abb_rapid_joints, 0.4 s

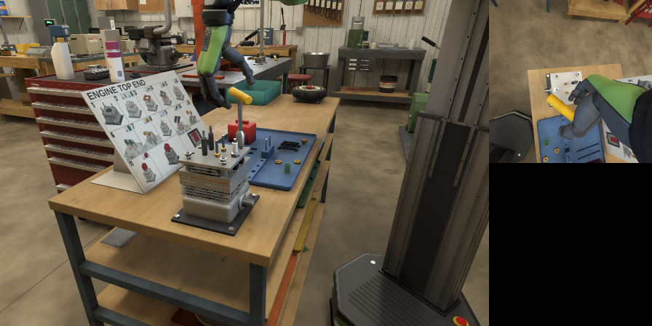R joints 64 2 29 -92 4, 639 -175 1104, -60 5 -80, 79 -9 -60, 59, tips 15 10 124, 20 84 126, 4 84 125, -12 85 122. Torso joints 924. Base. Camera 995 399 1240, -50 -76 -42, -84 55 -1
MoveAbsJ [63.5,1.9,28.6,-92.3,3.9], vmax, fine, tool0;
g_MoveTo 58.9;
Set_thumb [15.4,10.0,124.2];
Set_index [20.5,83.9,125.7];
Set_middle [4.1,83.9,125.4];
Set_ring [-12.3,84.5,121.8];
Set_torso [923.5];
Set_base [0.0,0.0,0.0];

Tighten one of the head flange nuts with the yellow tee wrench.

MoveAbsJ [62.9,2.0,35.7,-98.0,3.9], vmax, fine, tool0;
g_MoveTo 59.2;
Set_thumb [15.4,10.3,124.8];
Set_index [20.4,84.1,125.8];
Set_middle [4.2,83.5,125.3];
Set_ring [-12.3,84.7,121.8];
